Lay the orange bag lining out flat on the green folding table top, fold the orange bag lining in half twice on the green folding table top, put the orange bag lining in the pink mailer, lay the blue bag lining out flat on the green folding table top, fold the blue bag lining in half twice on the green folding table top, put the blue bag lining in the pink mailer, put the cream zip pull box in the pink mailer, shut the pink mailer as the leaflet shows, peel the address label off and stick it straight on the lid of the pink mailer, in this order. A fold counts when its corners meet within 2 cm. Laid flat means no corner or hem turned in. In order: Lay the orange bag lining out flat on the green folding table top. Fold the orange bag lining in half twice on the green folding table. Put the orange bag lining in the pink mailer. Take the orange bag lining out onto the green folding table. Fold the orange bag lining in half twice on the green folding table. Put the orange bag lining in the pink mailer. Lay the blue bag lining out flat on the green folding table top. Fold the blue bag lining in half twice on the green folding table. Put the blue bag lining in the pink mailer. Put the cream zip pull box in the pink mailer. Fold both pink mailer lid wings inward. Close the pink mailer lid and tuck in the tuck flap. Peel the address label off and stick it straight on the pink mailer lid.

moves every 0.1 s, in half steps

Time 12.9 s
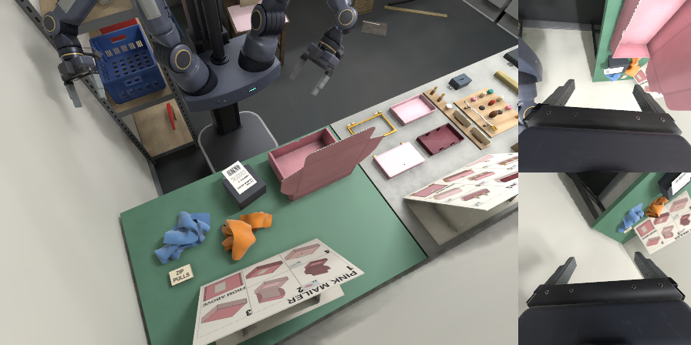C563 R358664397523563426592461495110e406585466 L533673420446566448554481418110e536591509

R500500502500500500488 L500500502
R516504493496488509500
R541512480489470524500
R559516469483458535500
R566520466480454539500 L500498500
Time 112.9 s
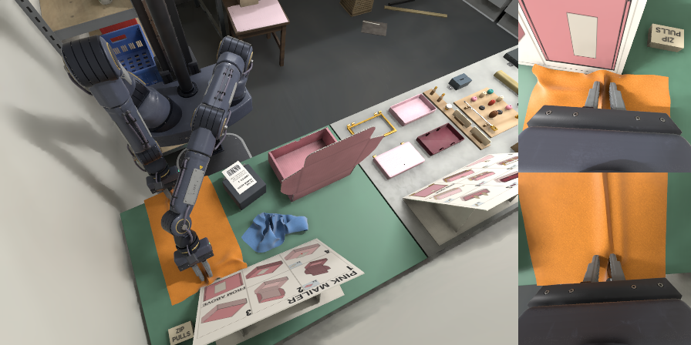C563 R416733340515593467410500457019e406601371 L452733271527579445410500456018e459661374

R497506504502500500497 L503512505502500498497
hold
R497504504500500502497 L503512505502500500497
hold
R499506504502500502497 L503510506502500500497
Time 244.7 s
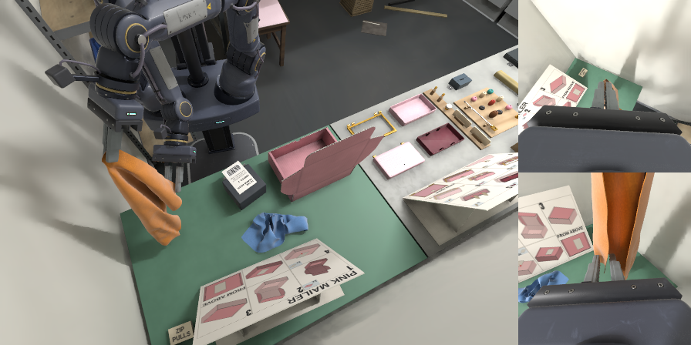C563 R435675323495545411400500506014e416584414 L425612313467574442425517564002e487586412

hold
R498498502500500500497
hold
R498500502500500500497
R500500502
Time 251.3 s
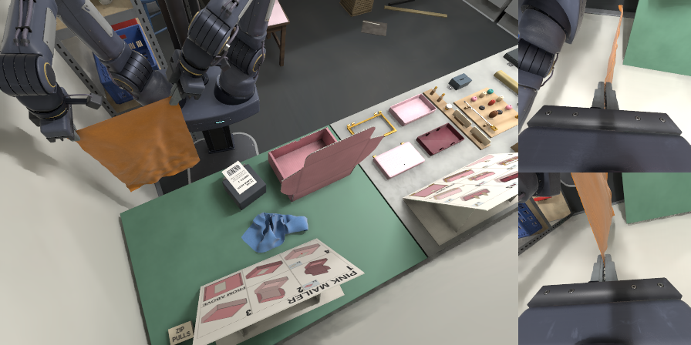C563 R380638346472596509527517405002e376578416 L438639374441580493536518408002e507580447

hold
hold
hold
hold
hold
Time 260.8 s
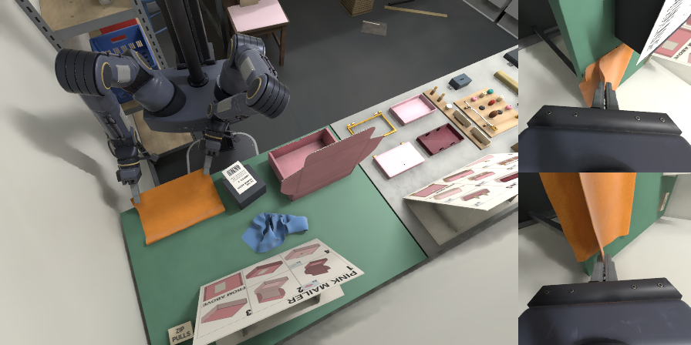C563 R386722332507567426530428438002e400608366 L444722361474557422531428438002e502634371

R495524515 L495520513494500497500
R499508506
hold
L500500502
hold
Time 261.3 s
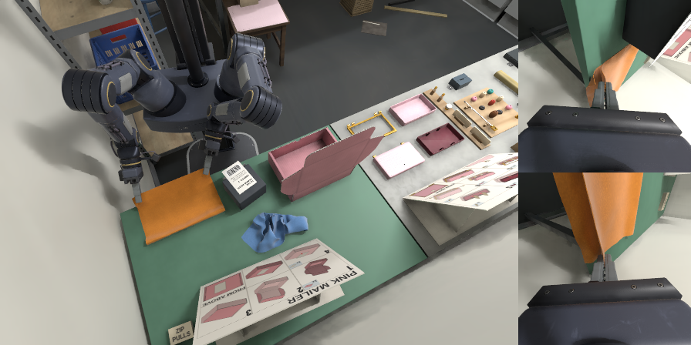C563 R385726334508565424529426440002e400614361 L443725362475555420530426440002e498639369

R500500500 L502502500502500502500
R503508494502500500500 L503510492513500507500
R509518487504500502500 L507518485521500512500
R509520487 L507520487521500510500
R505520493502500502500 L505520493517500508500
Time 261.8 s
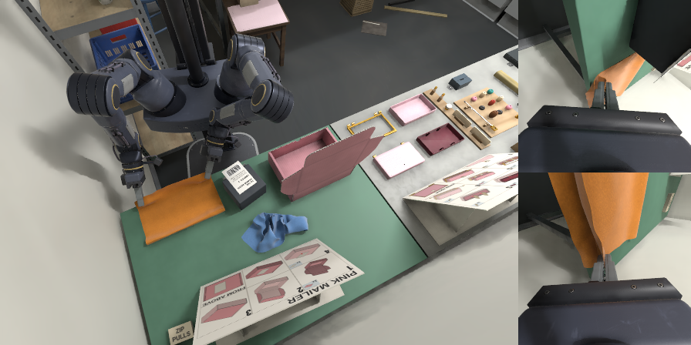C563 R387729331507566426530427438002e401616360 L444729359471563428534436431002e506636372

R500520498 L500520498
R500518502 L498518502
R497510508 L497512510
R493506515 L498510516
R492506517 L496510520
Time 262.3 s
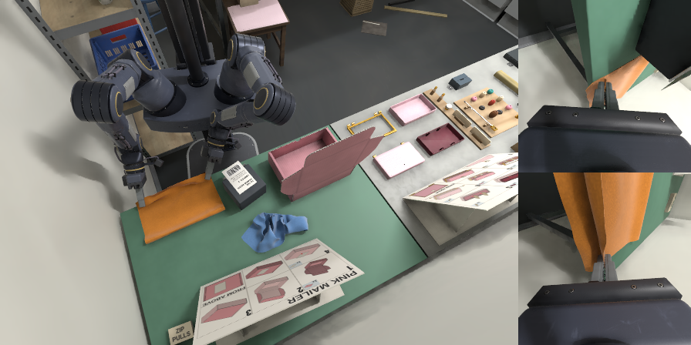C563 R386731332508566425530427439002e402619358 L444731360470563428536438431002e507639371

R492506519 L496508520
R492506519 L494508521
R492504517 L494508519
R492504517 L494506519
R493502515 L495504513
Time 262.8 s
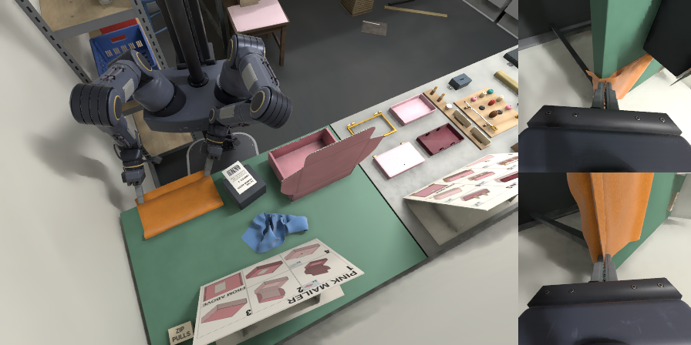C563 R384732336507566426530427438002e401621357 L442732364470564429535439429002e505641370

L497500506
hold
hold
hold
hold
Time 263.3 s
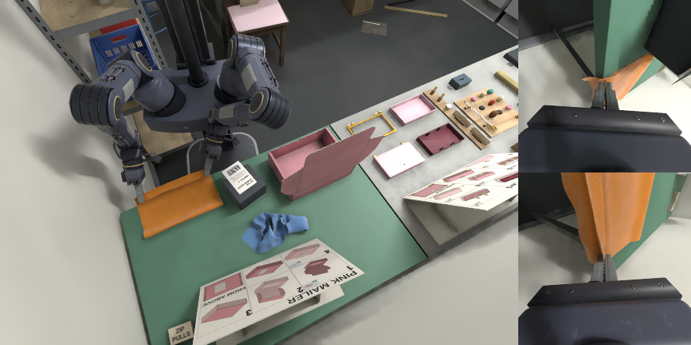C563 R384732336507567426530428438002e400621357 L442732364470564429535439429002e504641370

hold
hold
R500500502
hold
hold
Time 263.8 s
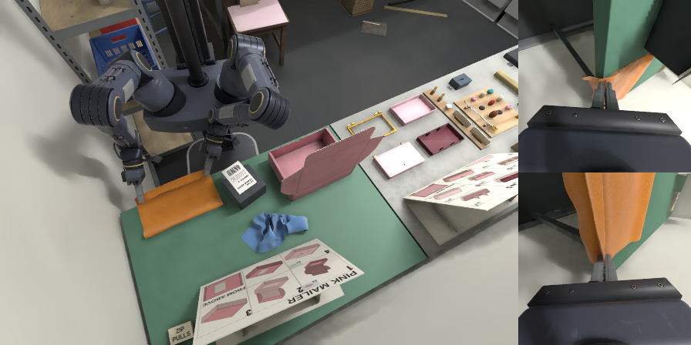C563 R384732336507567426530428438002e401621357 L442732364470564429535439429002e504641370

hold
R502478498508500503500 L502478500502500500500
R503456494515500509500 L504456496504500502500
R507442491519500510500 L507442491504500504500
R509442485519500510500 L510442483506500503500
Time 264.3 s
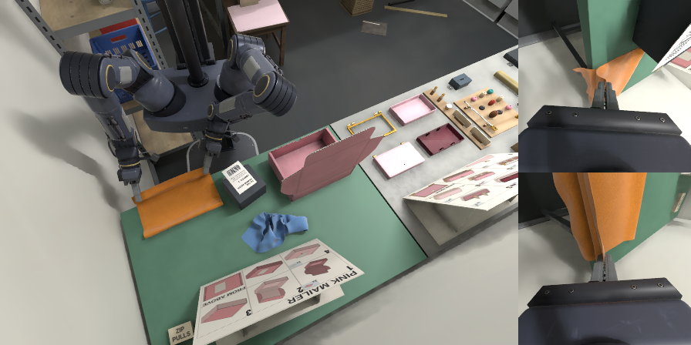C563 R385724335504575434534437431002e401607367 L443723363470566431536441428002e508632374

R513438473519500508500 L515440470508500503500
R520438462519500508500 L520438460511500505500
R525434449517500508500 L527436447513500507500
R528436441515502509500 L530438441513500507500
R532444435515502507500 L533444432515500507500
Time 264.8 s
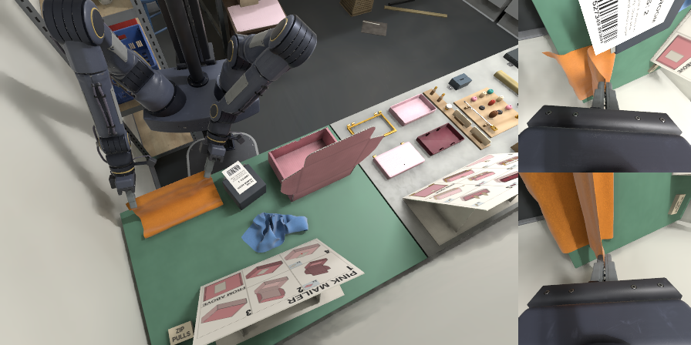C563 R391708322498583445538450422002e399589388 L449708350467571438539451422002e518608393

R535454428515500507500 L535452428515502507500
R537464424515500507500 L537464424513502509500
R538474422513500507500 L537474424513500509500
R538482422513500507500 L540480422513500507500
R538486420513500507500 L538482420511500505500
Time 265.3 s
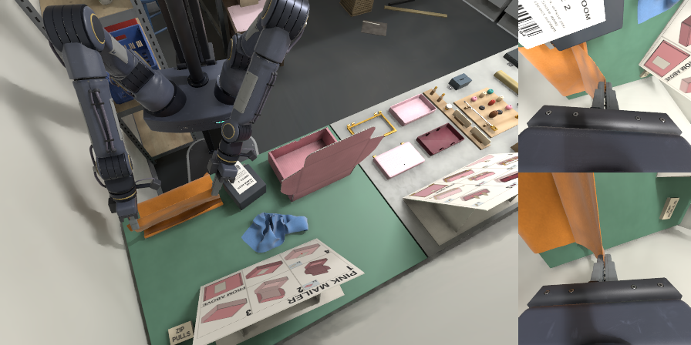C563 R401700301493589456540462417002e399591384 L460700329461576448541463417002e513597403

R536490422511500505500 L538488422511500505500
R535494430511500505500e525546451 L535496430511500505500
R533498432509500505500 L534500434511500505500
R535502432509500505500 L536502434510500503500
R532504437508500503500 L532504437508500503500
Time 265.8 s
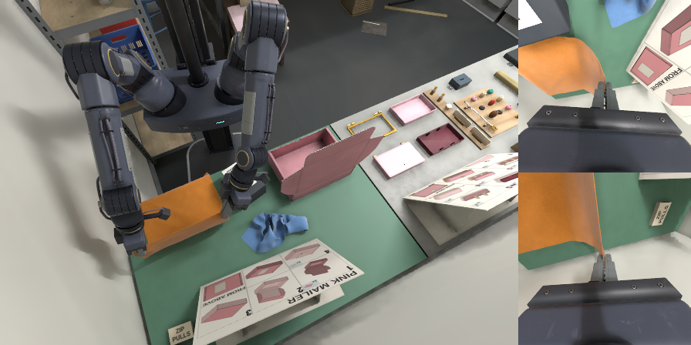C563 R410700283488593465542472413002e404603371 L469700311458579455542473413002e501599395

R528504443506500503500 L528504443506500503500
R522500454504500502500 L523502453
R519500464 L519500464502498502500
R513498471 L515498470
R513498473 L515498472500500500500
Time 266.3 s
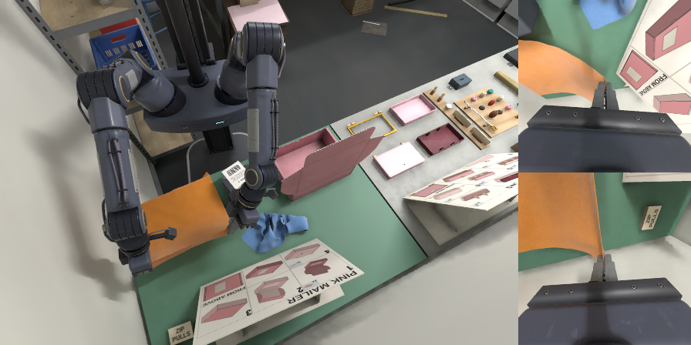C563 R416700272487594468542475413002e407615363 L474700299457579457543477413002e499605388

R508498483 L510498483
hold
hold
R500496502
hold
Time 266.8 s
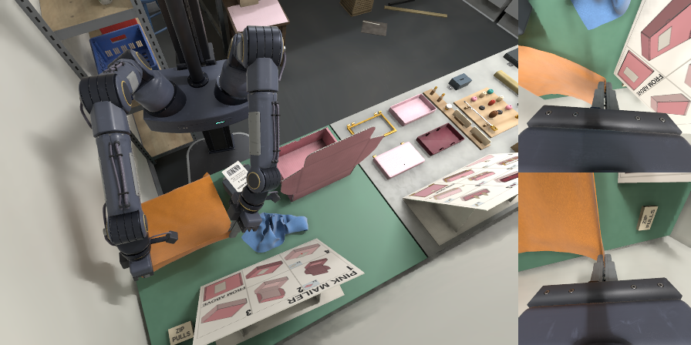C563 R417700270488594467542475413002e407617361 L475701298457579457543476413002e499607387

hold
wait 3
R498498502500500502500
R500498500 L500500500
R504498496 L502500496
R500498500 L502496500
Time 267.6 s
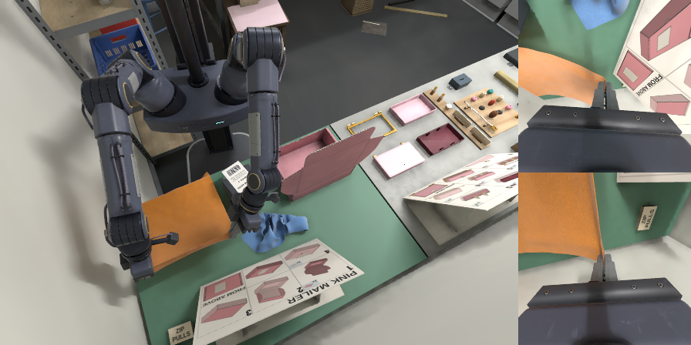C563 R417700269487594467542475413002e408618361 L475701297457579457543476413002e499607386

R488492523498500498500 L490490523498500498500
R477484549496500496500 L477484549496500498500
R467476570494500497500 L467478570492500497500
R462480580492500497500e480424560 L464478580492500497500
R460484582489500495500e480430562 L460482582491500495500
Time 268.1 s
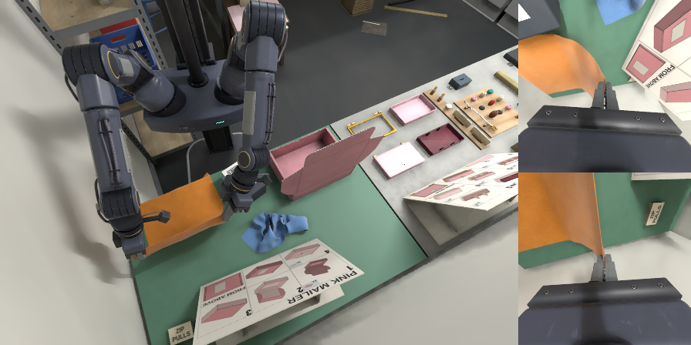C563 R410696283490592462542469414002e404604370 L468696311459578453543471414002e501599395

R460488584489500495500 L460488584489500495500
R460496584489500495500 L460498584487500493500
R460504584487500493500 L462506582487500493500
R460512582485500493500 L462514580487500493500
R462520582485500493500 L462522580487500493500e570530499
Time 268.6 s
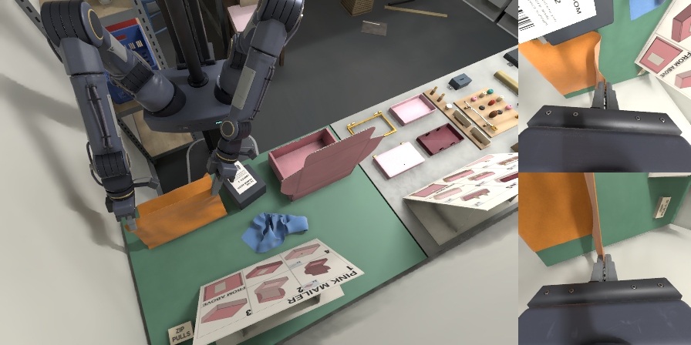C563 R400697305495587451540457419002e398590386 L458698332464575444540458419002e510594405

R464528580485500491500 L464528580485502491500e559540482
R465534572485500491500 L463530572485502493500e537544466
R465540568483500492500 L465538568485500493500e519550452
R470544563483500492500 L468544561487500495500
R472550559483500492500 L472548557487500495500
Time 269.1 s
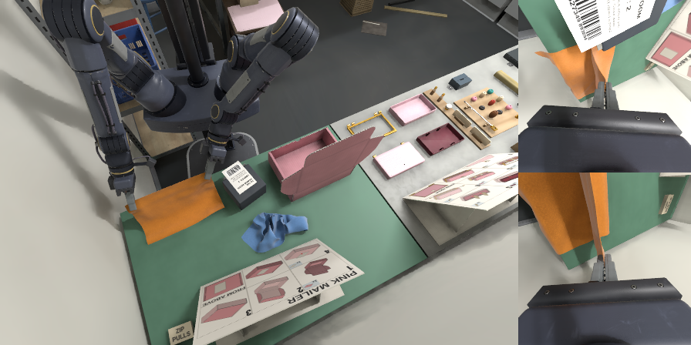C563 R391707322501579439536443426002e398588389 L449707350467569436537447424002e519606396

R475550551483500492500 L475550553489500495500
R480548544483500494500 L478548544491500495500
R483546536485500493500e509554431 L483546536494500497500
R487546529487500493500e503562427 L487546529494500497500
R488544523489500495500 L488546525
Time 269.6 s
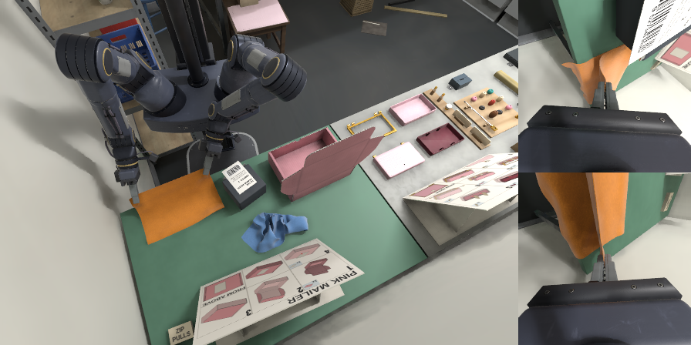C563 R387720332505571430532432434002e402601373 L445720359470566431535440428002e513624380

R490544523489500495500 L490546525496500498500
R492540521489500495500 L492540521
R495522513 L495522513498500498500
R498506504
L500500502
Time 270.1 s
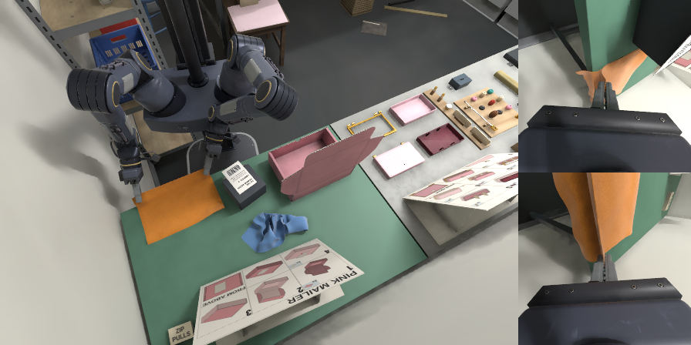C563 R385726335507567426530428438002e402614362 L443726363470565430535439429002e509635373

L500500502
hold
R500500502
R495506509 L497506508508496501500
R491516515 L492516517516494500500
R490520519 L490520521516496500500
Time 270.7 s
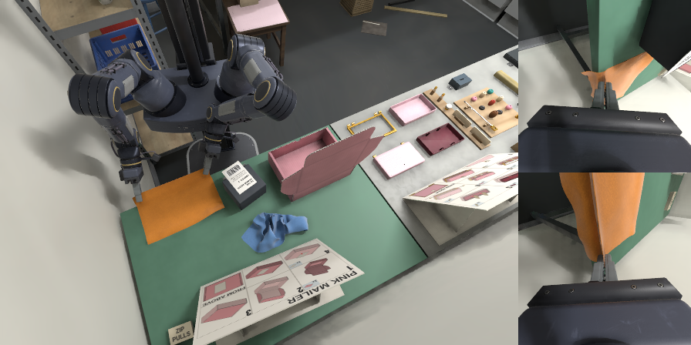C563 R384729336507567426530428438002e402616360 L442729364472570434537444426002e508635373

R490522517 L490522521512498501500
R491520515 L494520519
R495518513500500500514 L494518517502500500514
R497510508 L495510511500500500500
L499504506
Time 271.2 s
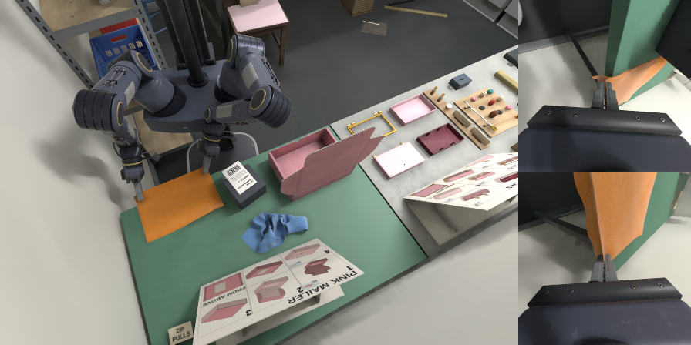C563 R382733339507567426530428437006e401624356 L440733368472572437538447424006e505640371

hold
hold
hold
hold
hold
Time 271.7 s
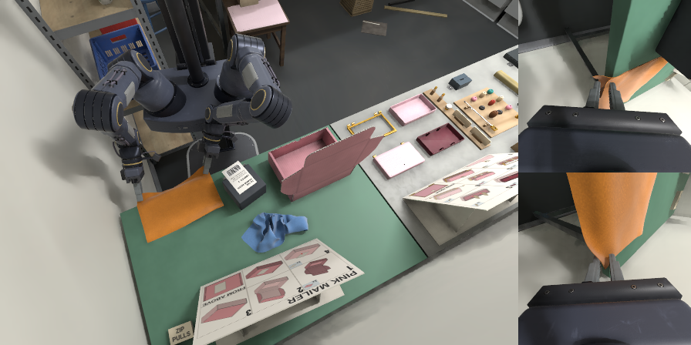C563 R382733339507567426530428438016e401624356 L440733368472572437538447424016e505640370

hold
hold
hold
hold
R491506511 L505488512
R480514520 L508476521
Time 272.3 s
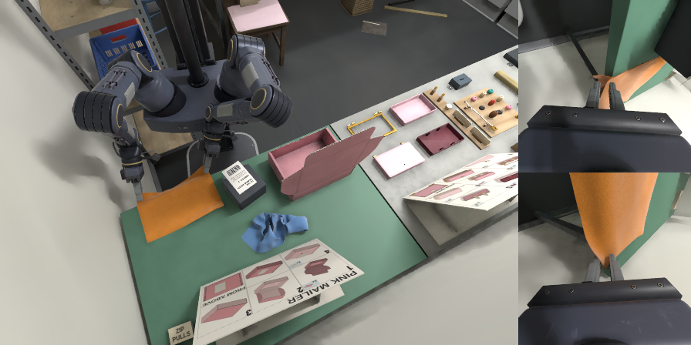C563 R381734340507567426530428437016e400625355 L441731369472572437538447424016e505640371

R474516525 L511470525
R474510525 L511474525
R480490526504500504500 L508482517
R488470525511500505524 L503490510500500500540
R498454520515502505500 L500494504500498498540
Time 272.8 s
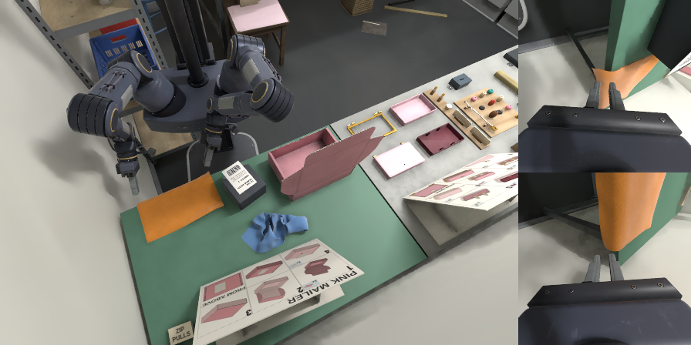C563 R376732346506571429532432434016e397626354 L443727373472572437538447424016e506636372

R509452513518506500500 L500496502500496496540
R536454494525518487500 L498492498501492490540
R562460474530530475500 L496488496502488482537
R580462460535538468500 L493484495502486478500
R586462457537540466500 L494482497502486476500
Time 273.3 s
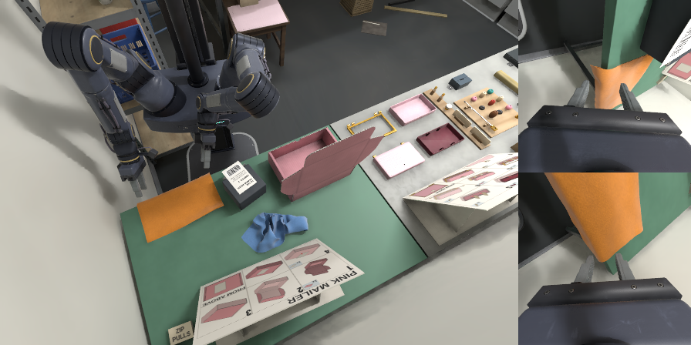C563 R390721340506585448503448415040e397596377 L442724372488576436537443426064e496630372

R586468459535544466500 L498484496502486478500
R585482461533546469500 L498488498502488484500
R585502465529550471500 L498492500501494490500
R583518468525554473500
R583528470522556476500
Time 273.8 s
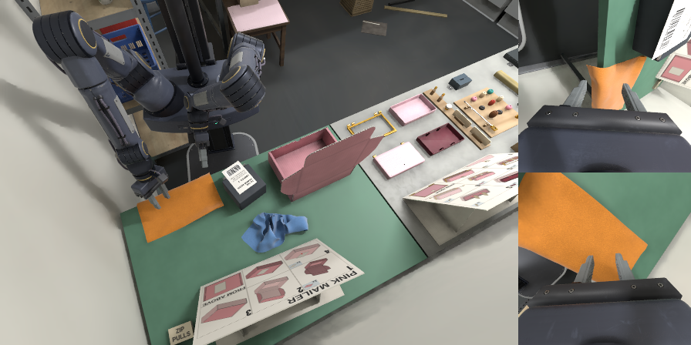C563 R412721330512594468453476415040e394593381 L441722372500577436535440428066e487626373

R583530470522556478500 L500498502500498500500
R583532470522556478500 L500498502
R574530473520552478500
R552528481513536485500
R531530489507520491500 L500500502
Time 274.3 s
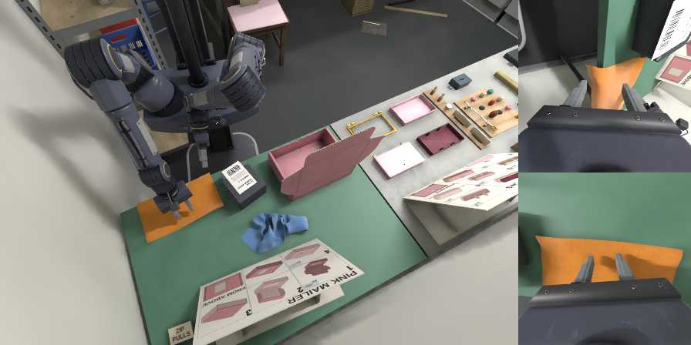C563 R430729323516596478420499440040e405603372 L441722372501577436536440428066e487626373

R512530495502508496500
R504528498
R504516496
R503504492
R505504489
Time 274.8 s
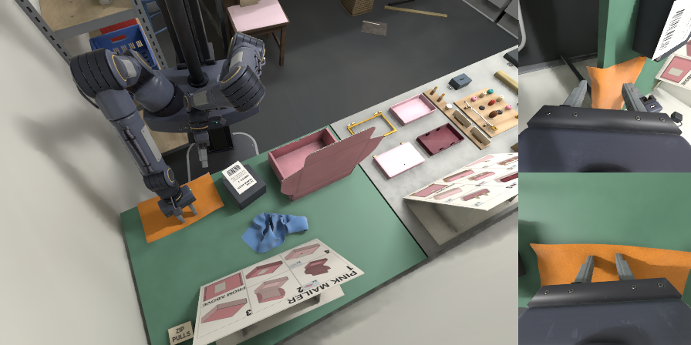C563 R431733322517596478418501442040e407607368 L441722372501577436536440428066e487626373

R505504487
R505504487
R505500489
R506484495
R506466501500502500506
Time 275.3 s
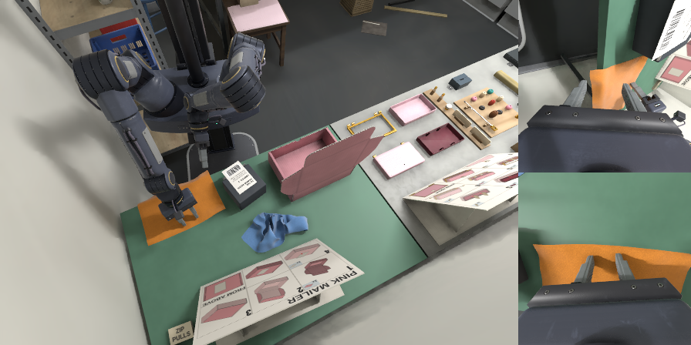C563 R433731319517596478418501442040e408608368 L441722371501577436536441428066e487626373

R511458507504520498500
R519462510506540495500
R525472514507554493500
R528482515509560493500
R525486514511562493500
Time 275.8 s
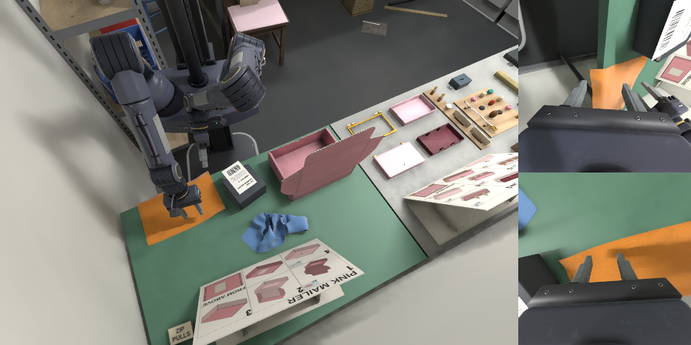C563 R438724322512597478402508480046e418603377 L441722372501577436536440428066e487626373

R525484514511562493500
R525486514509562493500
R527486513509562493500
R525486514509560493500e556514537
R525484514509562493500
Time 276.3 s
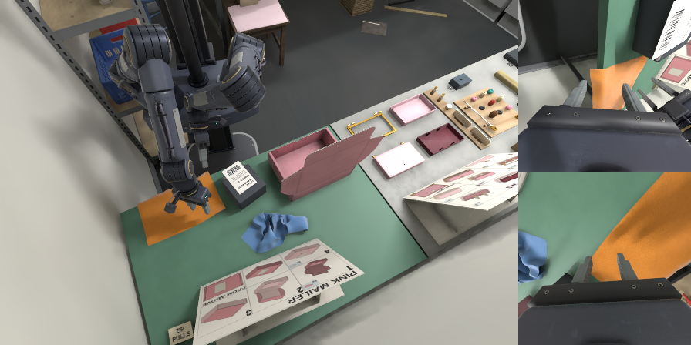C563 R445721325507598482407513535046e432605387 L441722372501577436536440428066e487626373

R528484515509562493500
R528486515511562493500
R528486515511560493500
R526486516511562493500
R525486514509558493500
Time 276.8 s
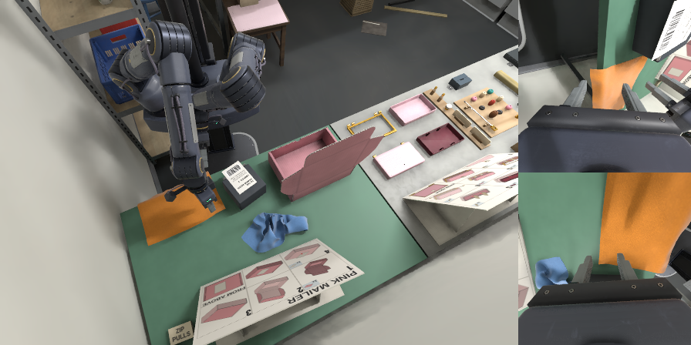C563 R452717329505599489441512580046e442609395 L441722372501577436536440428066e487626373

R523488514507552493500
R515492509504532496500
hold
hold
R498500502500500500500
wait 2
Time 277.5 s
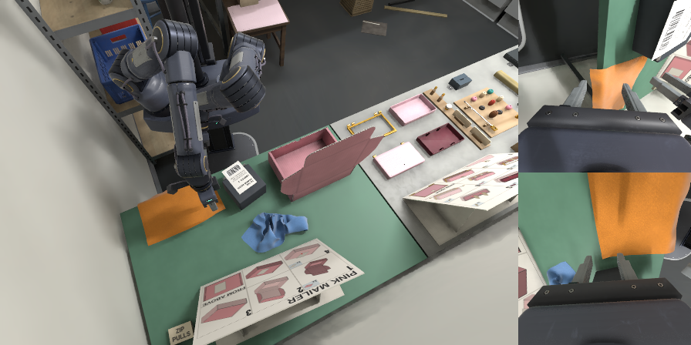C563 R455716330506599490458511590046e445610398 L441722372501577436536440428066e487626373

hold
hold
R498498500
R498500500
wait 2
R498498502
hold
L498504498500500500530
L497514494
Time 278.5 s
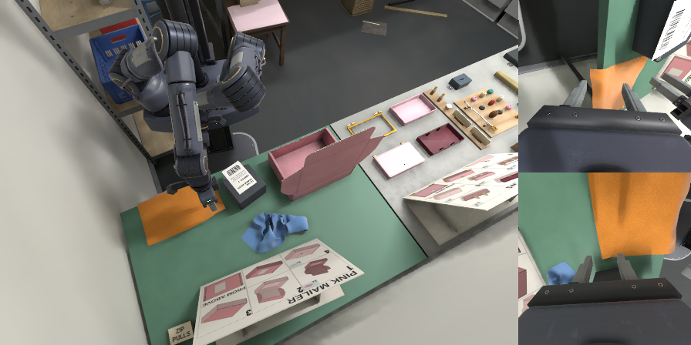C563 R455716330506599490458511590046e445610398 L441722371501577436536440428066e487626373

L497522490
L497524488
L497522486502500502500
L497522488
L499524488
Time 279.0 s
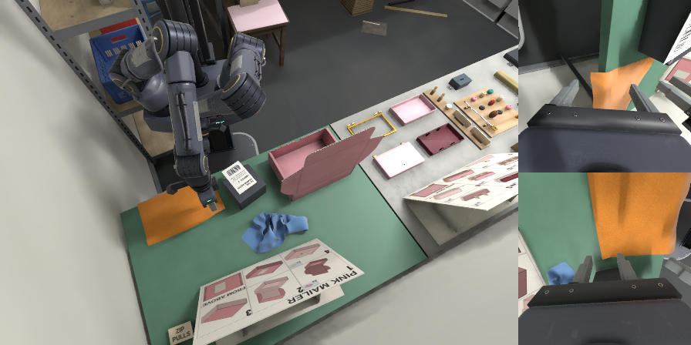C563 R455716330506599490458511590046e445610398 L441728368500578437536442428096e487631371

L497528488
L498530484
L500536482
L504532481
L508522479
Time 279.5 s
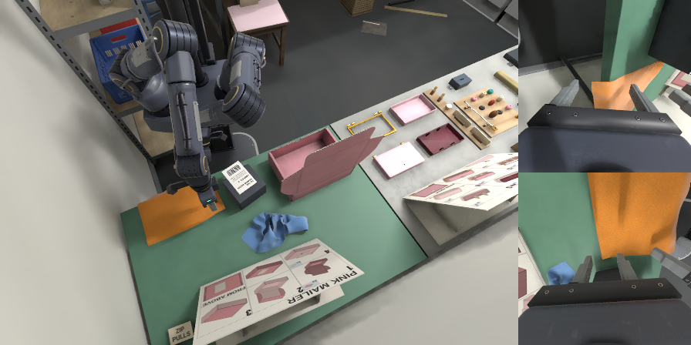C563 R455716330506599490458511590046e445610398 L441737363500578437536442427096e487637369

L510510477
L512502477
L508494481
L507488487
L500484498
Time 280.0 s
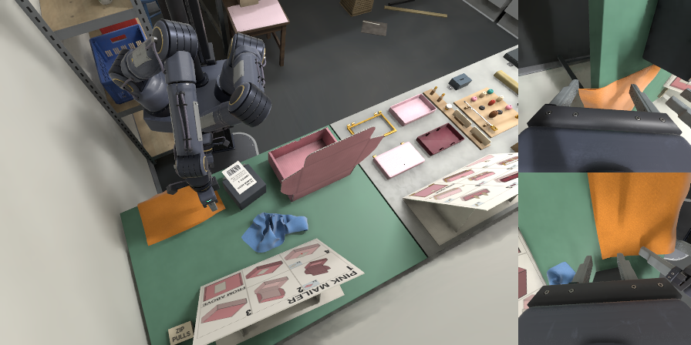C563 R455716330506599490458511590046e445610398 L443737358500578437536442427096e491636369

L498480504
L495476509
L495476509
L496476504
L500478500
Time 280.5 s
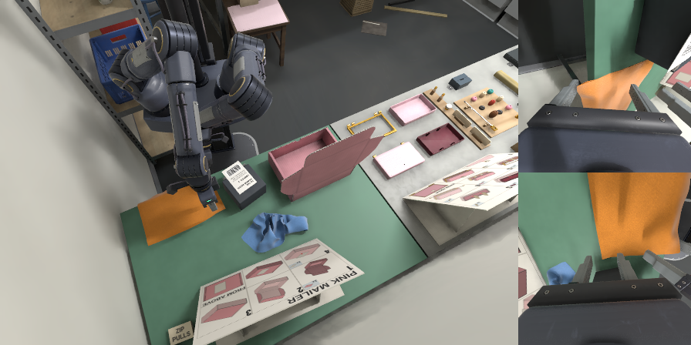C563 R455716330506599490458511590046e445610398 L443732359500578437536442427096e492631371

L502478498
L504478496
L503480494
L503482492
L503488494
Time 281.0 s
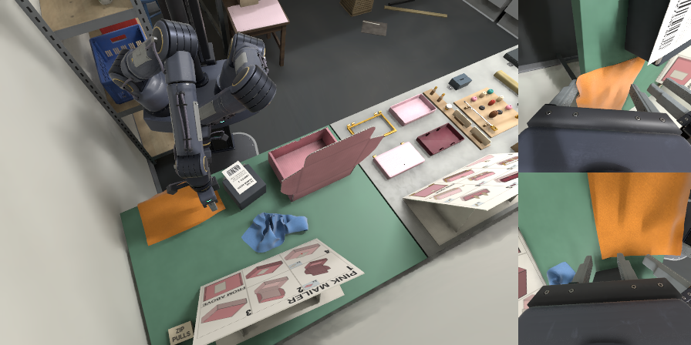C563 R455716330506599490458511590046e445610398 L444727357500578437536442427096e494626374

hold
L500498500
hold
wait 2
L497502506500500500497
L495506511
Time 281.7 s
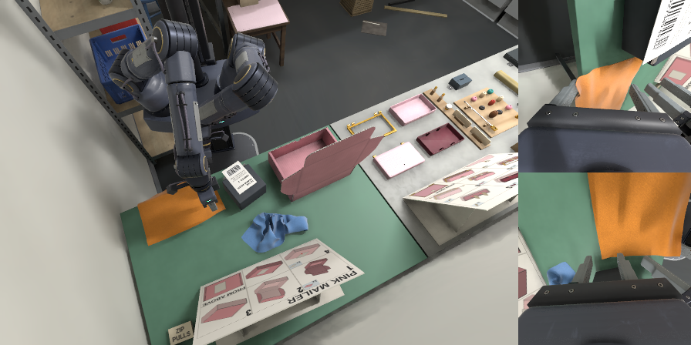C563 R455716330506599490458511590046e445610398 L444726357500578437536442427096e495625374

L493508513
L493510513500500500497
L493510513
L493510513500500500497
L493508513
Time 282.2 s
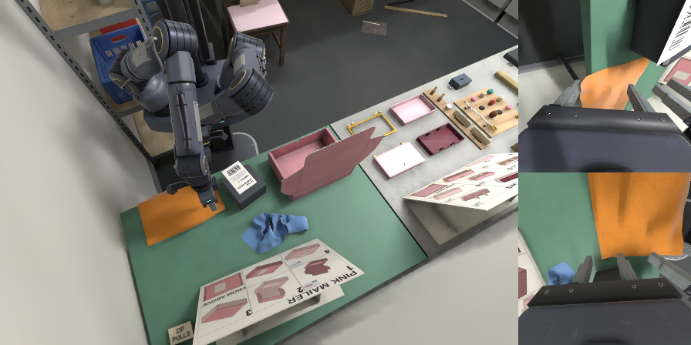C563 R455716330506599490458511590046e445610398 L442729360500578437536442427087e492628372

L495508513500500500497
L493508513
L493508513500500500497
L493508513
L495510513500500500497
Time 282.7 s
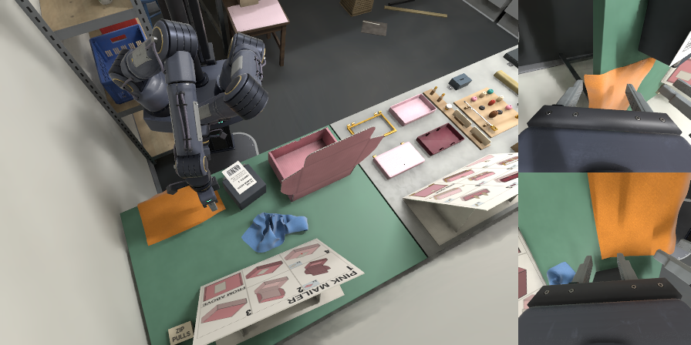C563 R455716330506599490458511590046e445610398 L441731363500578437536442427081e488631371

L495510515
L495508513500500500497
L495504509
L496502504500500500497
hold
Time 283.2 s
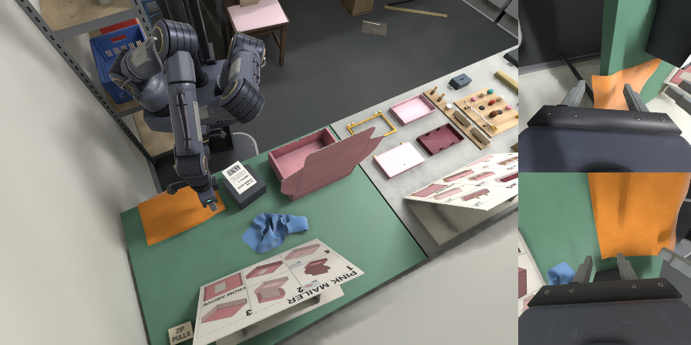C563 R455716330506599490458511590046e445610398 L440733365500578438536442427072e486633370

L500498500500500500497
hold
L498498502500500500497
hold
L498500502500500498497
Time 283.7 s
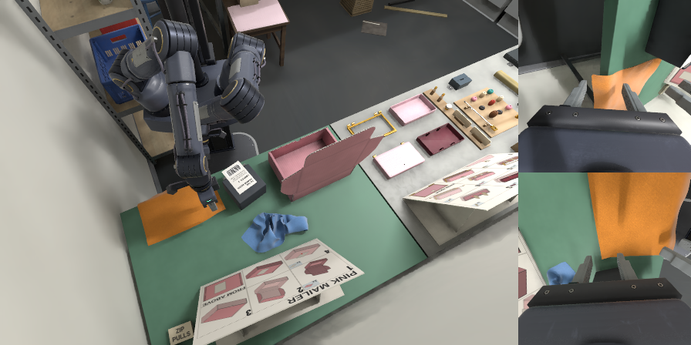C563 R455716330506599490458511590046e445610398 L440733365500578438537442427066e486633370

hold
L500498502500500500497
L500498502
L500498502498500500497
hold
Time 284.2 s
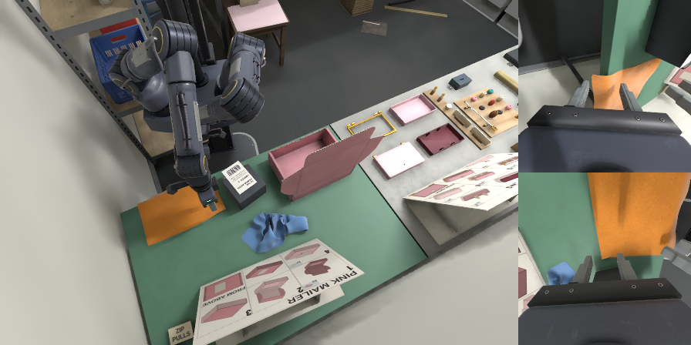C563 R455716330506599490458511590046e445610398 L440733365500578437536442427057e486633370

L498500502500500500497
hold
L500498500500500500497
hold
L500498502500500500497
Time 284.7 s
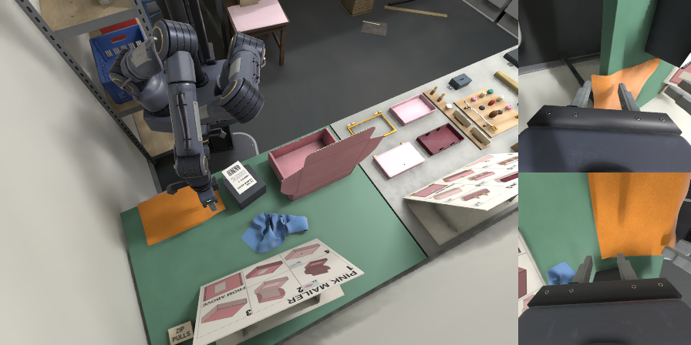C563 R455716330506599490458511590046e445610398 L440733365500578437536442427051e486633370

hold
L498500502500500500497
hold
L500500500500500500497
hold
